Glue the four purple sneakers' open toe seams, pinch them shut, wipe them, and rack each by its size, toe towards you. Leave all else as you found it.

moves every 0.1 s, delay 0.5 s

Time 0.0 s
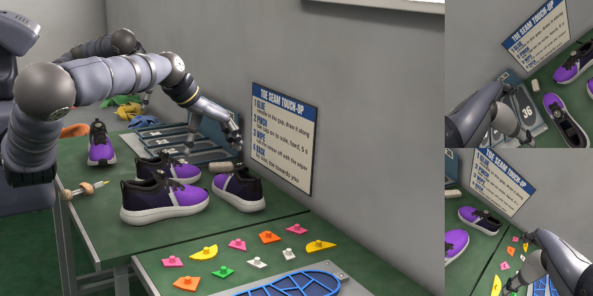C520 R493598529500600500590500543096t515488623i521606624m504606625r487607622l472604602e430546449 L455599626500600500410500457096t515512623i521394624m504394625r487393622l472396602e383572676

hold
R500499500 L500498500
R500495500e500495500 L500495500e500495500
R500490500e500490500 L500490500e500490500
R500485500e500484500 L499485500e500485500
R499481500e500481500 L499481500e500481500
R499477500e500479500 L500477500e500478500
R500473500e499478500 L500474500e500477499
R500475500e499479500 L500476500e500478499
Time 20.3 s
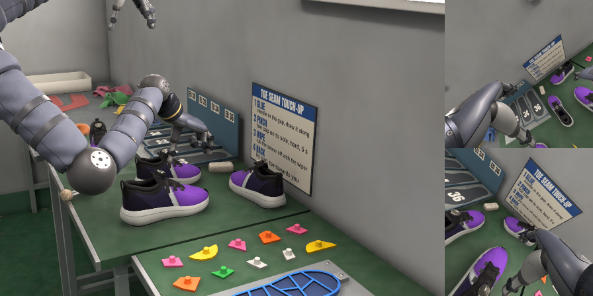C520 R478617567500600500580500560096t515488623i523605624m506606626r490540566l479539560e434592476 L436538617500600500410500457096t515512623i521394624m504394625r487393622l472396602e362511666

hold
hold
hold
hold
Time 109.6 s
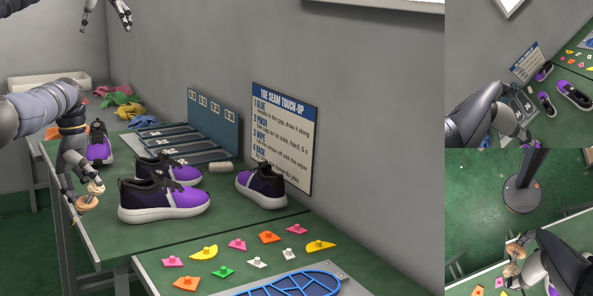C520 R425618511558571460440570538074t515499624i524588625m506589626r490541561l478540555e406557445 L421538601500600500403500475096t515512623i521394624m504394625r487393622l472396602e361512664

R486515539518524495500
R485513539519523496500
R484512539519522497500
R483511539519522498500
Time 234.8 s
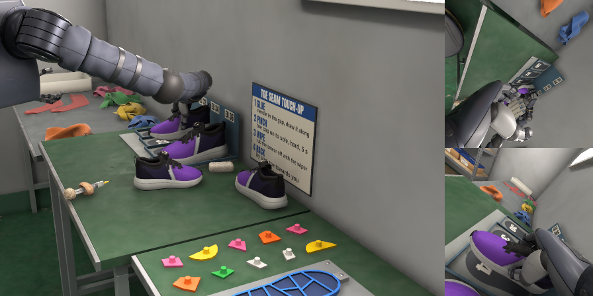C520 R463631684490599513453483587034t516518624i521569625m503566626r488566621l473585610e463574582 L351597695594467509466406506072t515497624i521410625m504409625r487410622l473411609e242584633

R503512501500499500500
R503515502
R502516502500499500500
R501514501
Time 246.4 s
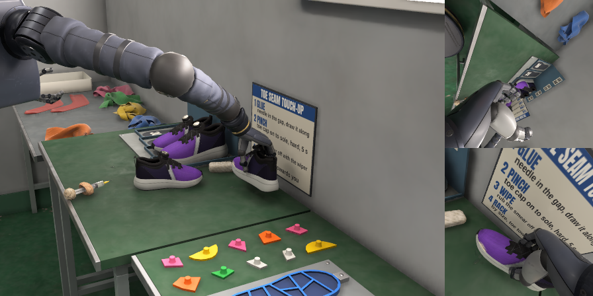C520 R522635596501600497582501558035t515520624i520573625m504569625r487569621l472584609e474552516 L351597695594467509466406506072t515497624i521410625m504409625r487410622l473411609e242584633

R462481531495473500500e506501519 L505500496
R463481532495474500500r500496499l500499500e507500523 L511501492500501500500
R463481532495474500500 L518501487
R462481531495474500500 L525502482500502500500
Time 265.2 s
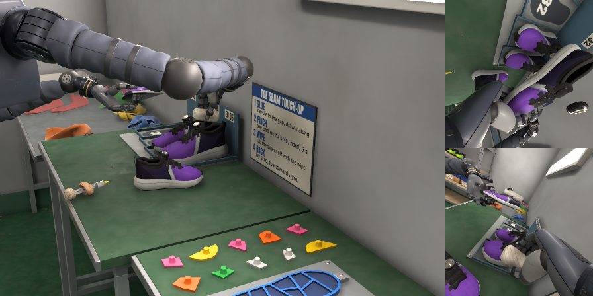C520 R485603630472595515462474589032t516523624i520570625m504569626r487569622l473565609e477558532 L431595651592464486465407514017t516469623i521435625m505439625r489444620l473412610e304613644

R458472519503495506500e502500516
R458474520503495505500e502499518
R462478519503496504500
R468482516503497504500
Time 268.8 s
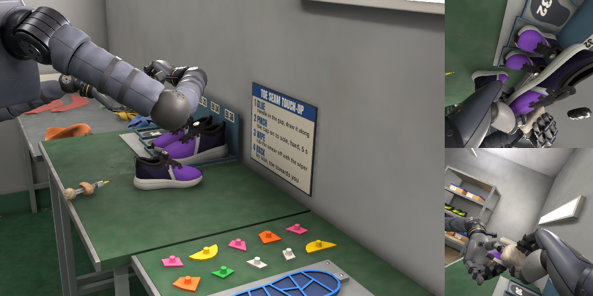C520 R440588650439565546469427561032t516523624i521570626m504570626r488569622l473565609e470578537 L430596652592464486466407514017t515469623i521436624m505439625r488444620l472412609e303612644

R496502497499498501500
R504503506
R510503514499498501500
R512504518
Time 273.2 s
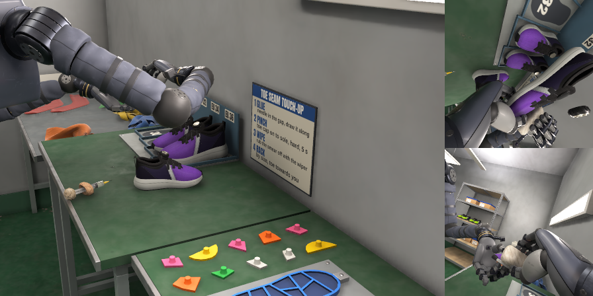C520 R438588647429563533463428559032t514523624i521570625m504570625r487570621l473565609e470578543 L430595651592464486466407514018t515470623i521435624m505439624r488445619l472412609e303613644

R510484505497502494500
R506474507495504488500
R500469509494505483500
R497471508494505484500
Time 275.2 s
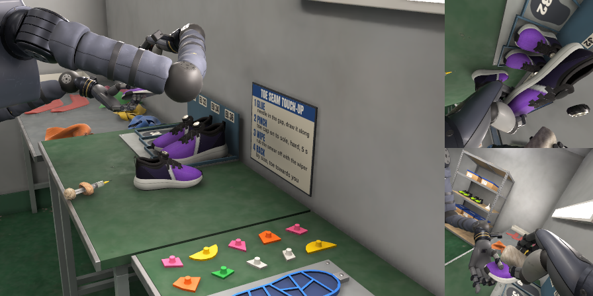C520 R439572647451582528451447569032t515522624i521569625m504569625r487569622l473565609e477562541 L431595651592464486465407514017t515470623i521435624m504439625r488445619l472412609e304612644

R527515487497503497500t500528491e500495484
R535519484497504496500e500493482
R539523481496505496500e499494482
R541526481496505495500e498497484
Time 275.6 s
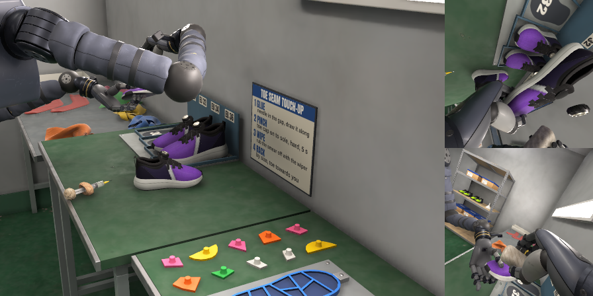C520 R441573646452583528451448570032t515522624i521569625m504569625r487569622l473565609e477562541 L431595651592464486465407514017t515470623i521435624m504439625r488445619l472412609e304612644

R541527482496505495500e498498487
R539529484495506495500e499498491
R538530486494507494500
R537532487494507493500
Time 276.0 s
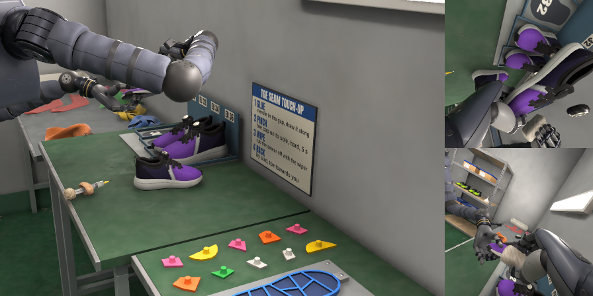C520 R454580640457586527452453574032t515522624i521569625m504569625r487569622l473565609e477560535 L431595651592464486465407514017t515470623i521435624m504439625r488445619l472412609e304613644

R537533488494506493500
R535535490494507494500
R532538493494508493500
R528541497493508492500
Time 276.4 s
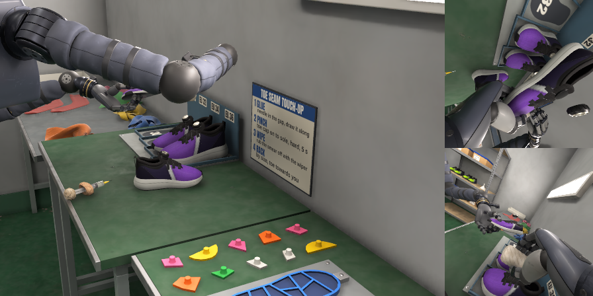C520 R471592633465591524456461581032t515522624i521569625m504569625r487569622l473565609e476559529 L431595651592464486465407514017t515470623i521435624m504439625r488445619l472412609e304613644

R524543502493508492500
R518545507493509491500e499509514
R512547511492510491500e499509516
R506545515493510491500e498511518
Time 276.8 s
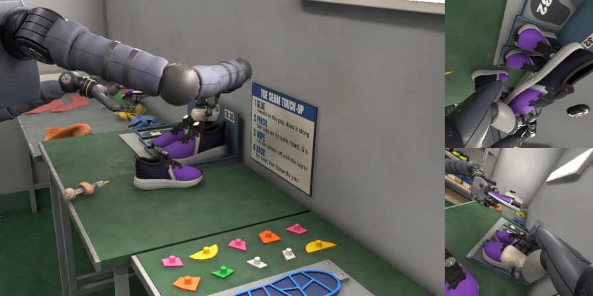C520 R488607628476595519462473588032t515522624i521569625m504569625r487569622l473565609e476561529 L431595651592464486465407514017t515470623i521435624m504439625r488445619l472412609e304613644

R501543517494509492500
R497538516495507493500
R495533514496505495500
R496525510497503496500
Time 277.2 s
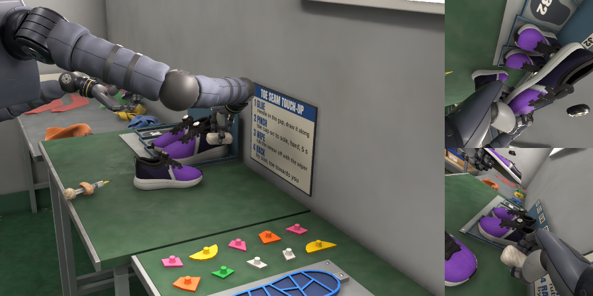C520 R497627629490599511471487595032t515522624i521569625m504569625r487569622l473565609e475565534 L431595651592464486465407514017t515470623i521435624m504439625r488445619l472412609e304613644

R498518505
R499511502500501499500
R499506500
R500502499
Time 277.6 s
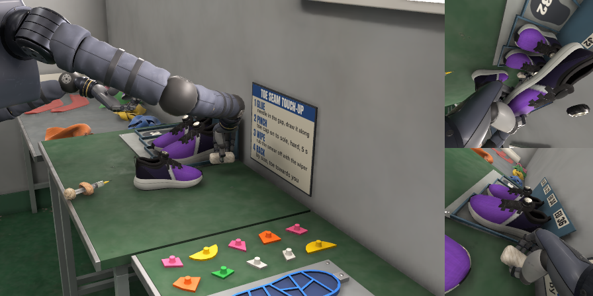C520 R498645635501600502481498598032t515522624i521569625m504569625r487569622l473565609e474571543 L431595651592464486465407514017t515470623i521435624m504439625r488445619l472412609e304613644

hold
hold
Rt500514497i500492499m500495499r500498499
Rt501500500i500499500m500499500r500499500
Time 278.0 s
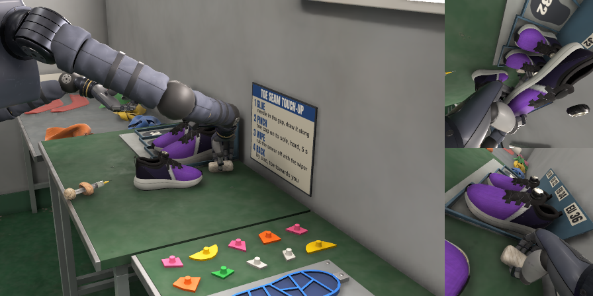C520 R498652637503600500484500599032t515522624i521569625m504569625r487569622l473565609e472575547 L431595651592464486465407514017t515470623i521435624m504439625r488445619l472412609e304613644

Rt500499500i500501500m500501500r500502500l500502500
Rt500498500i500503500m500503500r500503500l500503500
Rt500497500i500504500m500504500r500505500l500505500
Rt500493500i500508500m500508500r500508500l500512500
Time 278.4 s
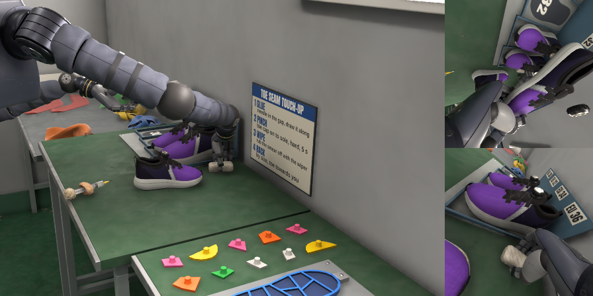C520 R498652637503600500484500599032t515522624i521569625m504569625r487569622l473565609e472575547 L431595651592464486465407514017t515470623i521435624m504439625r488445619l472412609e304612644

Rt500491500i500509500m500509500r500509500l500515500
Rt500494500r500507500l500512500
Rt500498500i500503500
hold
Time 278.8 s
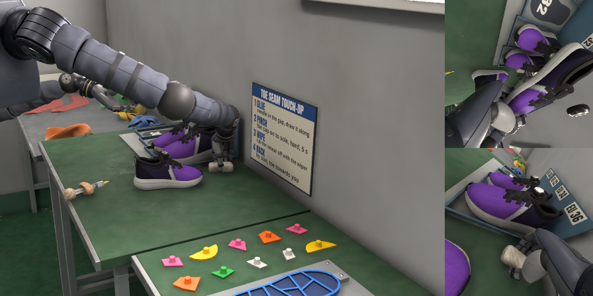C520 R498652637503600500484500599037t515520624i521572626m504572626r487572622l473568609e472575547 L431595651592464486465407514017t515470623i521435624m504439625r488445619l472412609e304613644

hold
hold
hold
hold
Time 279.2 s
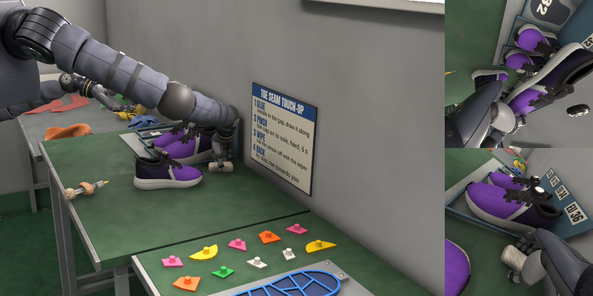C520 R498653637503600500484500599054t515512625i521581626m504581626r487581622l473583609e472575547 L431595651592464486465407514017t515470623i521435624m504439625r488445619l472412609e304613644

hold
R501499500
hold
hold
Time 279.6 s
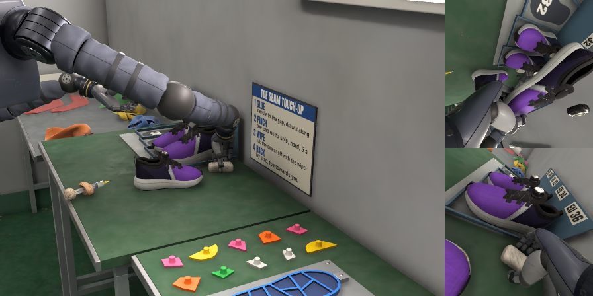C520 R498653637503600500484500599054t515512625i521581626m504581626r487582622l473583609e472575547 L431595651592464486465407514017t515470623i521435624m504439625r488445619l472412609e304612644

hold
R499495500t500492500i500508500m500508500r500508500l500505500
R499488500t500485500i500515500m500515500r500515500l500511498
R500479499r500514500l500510498
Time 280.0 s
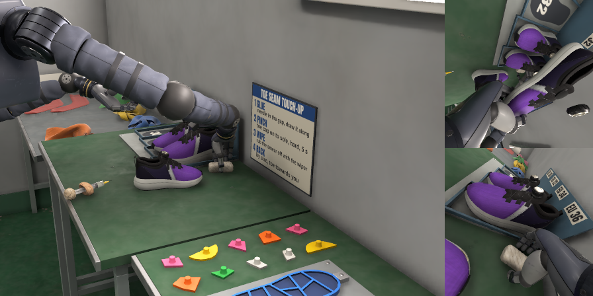C520 R498652637503600500484500599054t515512625i521581626m504581626r487582622l473583609e472575547 L431595651592464486465407514017t515470623i521435624m504439625r488445619l472412609e304613644

R500470499499499500500m500508499
R500461499499498500500l500503499
R500453500499498500500l500503499e509477492
R499449499499497500500e509475492
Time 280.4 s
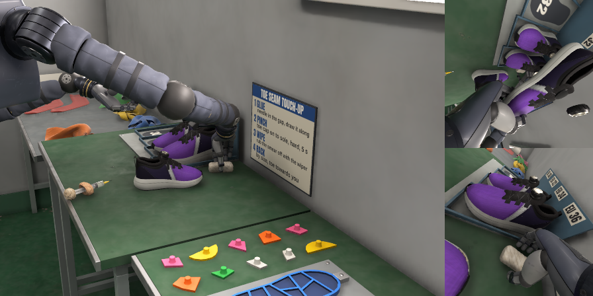C520 R498651637503600500484500599062t515509625i521585626m504585626r487586622l472587609e472575547 L431595651592464486465407514017t515470623i521435624m504439625r488445619l472412609e304613644

R499447499499496500500
R499447499498496500500
R500447499498496500500
R500447499498497501500
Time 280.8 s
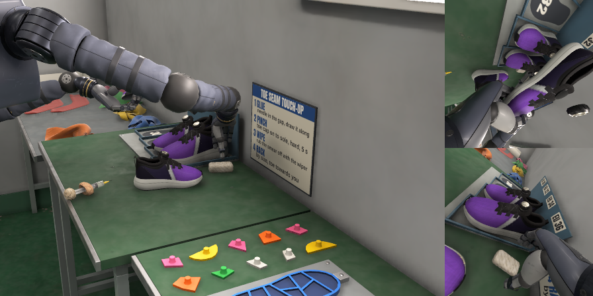C520 R498637637504600500482501598084t515497625i521596626m504596625r487597622l472595607e475569544 L431595651592464486465407514017t515470623i521435624m504439625r488445619l472412609e304612644

R500447499498497501500
R500447499499496500500 Li499519493m500510495r500501500
R499446499499496500500e504481506
R499447499498496500500e504479509
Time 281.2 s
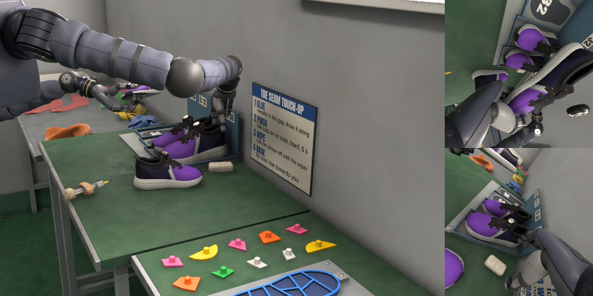C520 R498614637504600498477503597084t515497624i521596626m504596625r487597622l472597606e478559541 L431595651592464486465407514017t515470623i521435624m504439625r488445619l472412609e304612644

R500447499498496500500
R499447499498496500500
R499447499498496500500
R498450500498495500500
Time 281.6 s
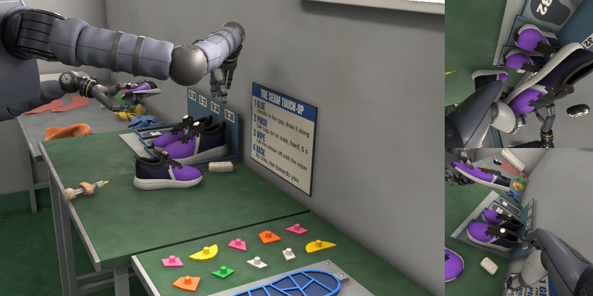C520 R498591636504600496471505596084t515497624i521596626m504597625r487597622l472597606e480552542 L431595651592464486465407514017t515470623i521435624m504439625r488444620l472412609e304612644

R494454502497493500500
R488462505496489500500
R481472509494485499500
R472484514493481499500e495483532
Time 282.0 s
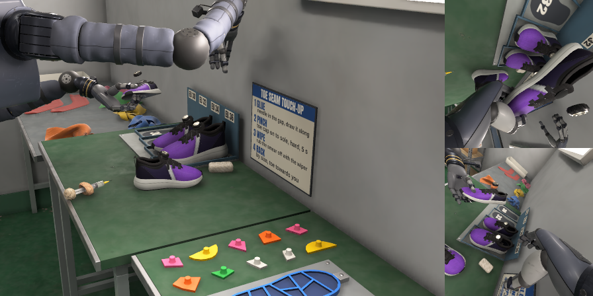C520 R498569635505600494466508594084t515497624i521596626m504597625r487597622l472597606e481544546 L431595651592464486465407514017t515470623i521435624m504440624r488445620l472412609e304613644

R465492518492479499500
R460497521492479499500
R457500524492480499500
R455501526492482500500e485490537
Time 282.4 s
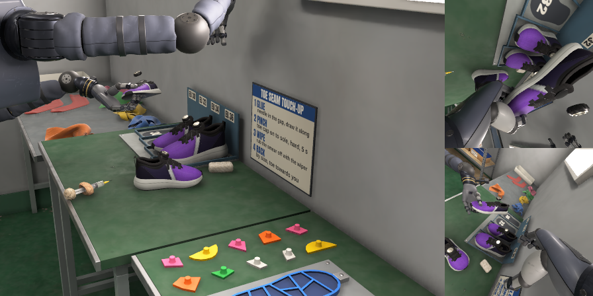C520 R494550637506599490454512588084t515497624i521596626m504597625r487597622l472597606e481536555 L431595651592464486465407514017t515470623i521435624m504440624r488445620l472412609e304613644

R454501527493484500500e483487535
R454503526494485499500e482489533
R455507525495486499500e481491533
R457513525496487500500e481494529
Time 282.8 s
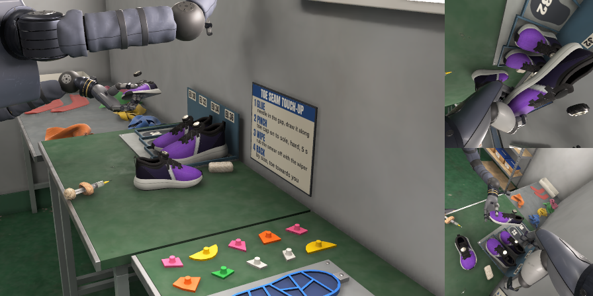C520 R479547644512597481430522568084t515497624i521596626m504597625r487597622l472597606e478530570 L431595651592464486465407514017t515470623i521435624m504440624r488445620l472412609e304612644

R460520524496489500500e480501530
R462526523496490500500e479508530
R464531522497491500500e480513527
R464532522497492500500e478514525
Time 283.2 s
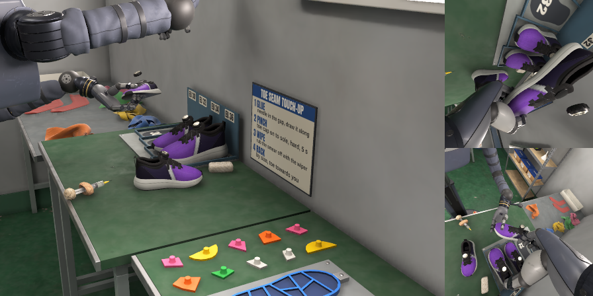C520 R460548655518595475416529546084t515497624i521596626m504597625r487597622l472597606e470526586 L431595651592463486465407514017t515470623i521435624m504440624r488445620l472412609e304613644

R465532521497492500500e475513526
R468529519498493500500
R473524516498494500500
R481518512499496500500
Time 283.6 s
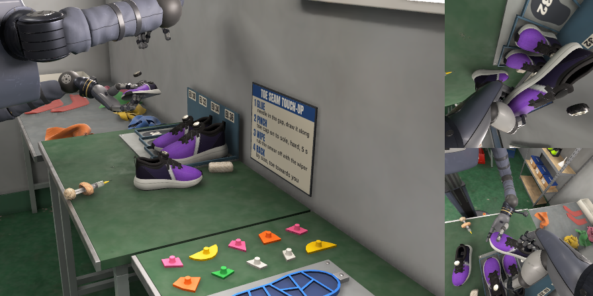C520 R445556664523593472410531532084t515497624i521596626m504597625r487597622l472597606e462526599 L431595651592464486465407514017t515470623i521435624m504440624r488445620l472412609e304613644

R488512507500497500500
R494506503
hold
hold
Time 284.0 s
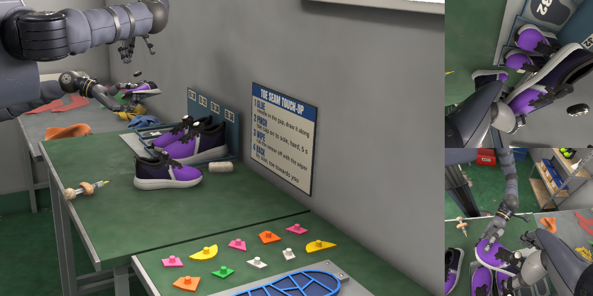C520 R429570674526592471407532518084t515497624i521596626m504597625r487597622l472597606e451531610 L431595651592464486465407514017t515470623i521435624m504440624r488445620l472412609e304613644

hold
R502506497499500500500
R505515495
R508525492
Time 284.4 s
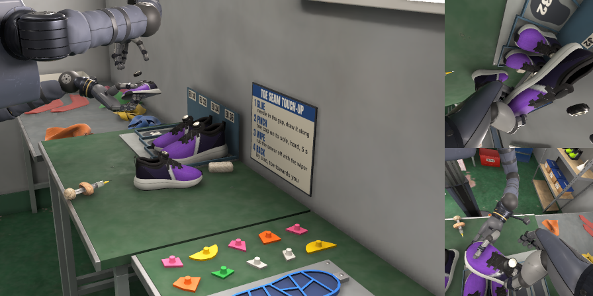C520 R424575677527592471407533515084t515497624i521596626m504597625r487597622l472597606e445534614 L431595651592464486465407514017t515470623i521435624m504440624r488445620l472412609e304613644

R510532490
R511534488499500500500e513517489
R510531489e511514489
R507526491e509512491
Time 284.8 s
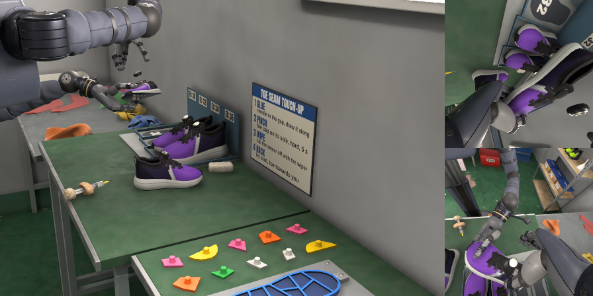C520 R425577676527592471407533514084t515497624i521596626m504597625r487597622l472597606e446535614 L430595651592464486465407514017t515470623i521435624m504440624r488445620l472412609e304613644

R506521493
R504514495
R503508497
R501504498
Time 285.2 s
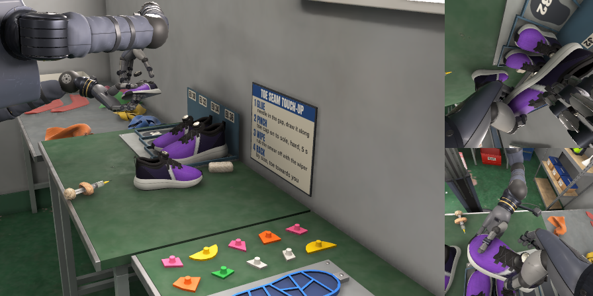C520 R429590672528591470407533514084t515497624i521596626m504597625r487597622l472597606e451542610 L431595651592464486465407514017t515470623i521435624m504440624r488445620l472412609e304613644

hold
hold
hold
Rt500505500i500496500m500495500r500496500l500496502
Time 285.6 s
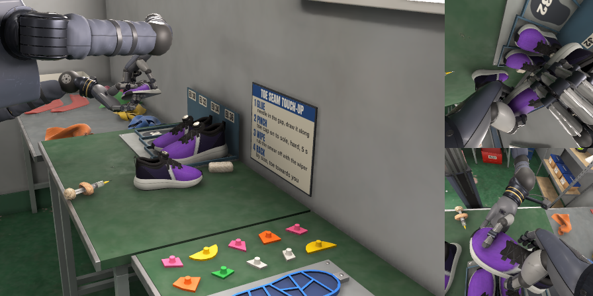C520 R432598670528591470407533514084t515497624i521596626m504597625r487597622l472597606e454546607 L431595651592464486465407514017t515470623i521435624m504440624r488445620l472412609e304612644

R499500500
Ri500496500m500495500r500496500l500496502
Rt500504500i500496500m500495500r500496500l500496502
Rt500504500i500496500m500495500r500496500l500495501
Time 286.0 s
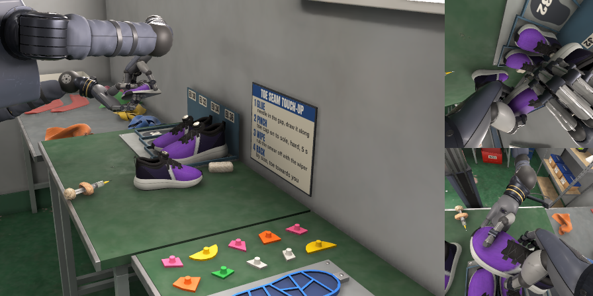C520 R432599669528591470407533514084t515497624i521596626m504597625r487597622l472597606e454547607 L431595651592464486465407514017t515470623i521435624m504440624r488445620l472412609e304612644

Rt500499500i500496500m500495500r500495500l500495501 Lt498474490m501509496
Ri500496500m500495500r500495500l500494500
Rt500499500i500501500m500495500r500495500l500494500
Rm500495500r500495500l500495500
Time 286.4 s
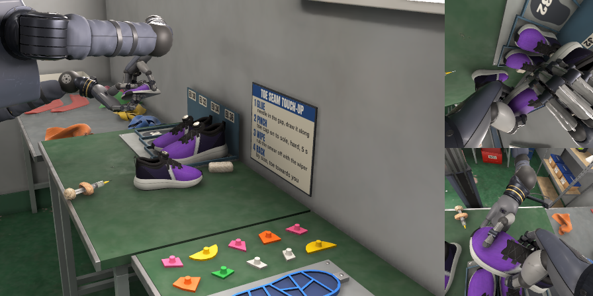C520 R432599669528591470407533514075t515501624i521592626m504591625r487593622l472593608e454547607 L431595651592464486465407514017t515470623i521435624m504439624r488445620l472412609e304612644

Ri500499500m500500501r500495500l500499500
Rt500513501i500492500m500498500
Rt501526499i500486499m500495499
Rt501520500i500491500m500495499
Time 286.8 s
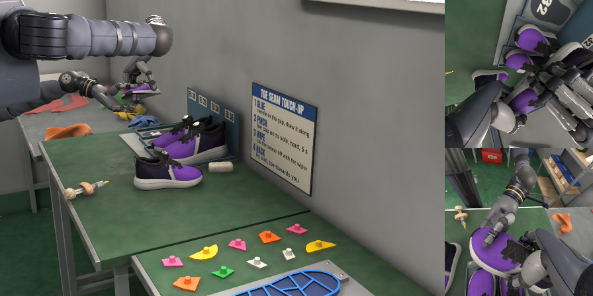C520 R432599669528591470407533514071t515501624i521588625m504585625r487587622l472585609e454547607 L431595651592464486465407514017t515470623i521435624m504439624r488444620l472412609e304613644

Rt501520499i500490500m500494499r500497499l500499500
hold
Rm500494499l500498500
R500500500500501500500r500496500
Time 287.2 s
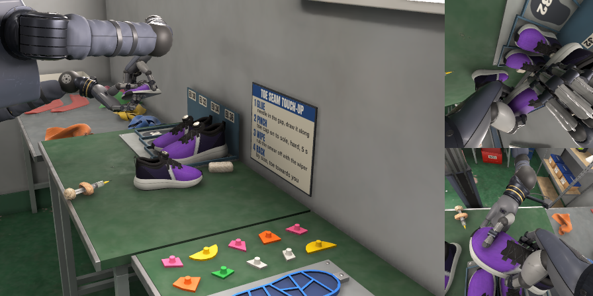C520 R432599669528591470407533514068t515502625i521586626m504584626r487583622l472583609e454547607 L431595651592464486465407514017t515469623i521435624m504439624r488445620l472412609e304612644

hold
Rt501520499i499489499m500493499l500498500
R499500500
hold
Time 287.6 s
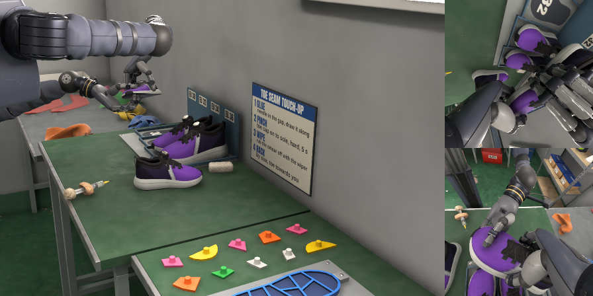C520 R432599669528591470407533514065t515504625i521585626m504583625r487583621l472582609e454547607 L431595651592464486466407514017t515470623i521435624m504439624r488445620l472412609e304612644

Rt502521498r501496500l500498500
hold
Rt502522498m500494499
hold
